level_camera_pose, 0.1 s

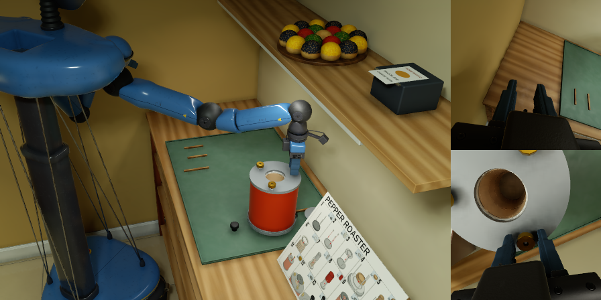R 247 921 1291, 0 100 0, 5 0 100, 35. L -420 842 2007, 80 54 26, 39 -13 -91, 28. Base. Camera 1156, 1 55 84, 100 -1 0
R562730573500600500505500600035 L395710752580554526539487409028 B500500500

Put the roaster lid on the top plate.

R562727573501600500505500600035
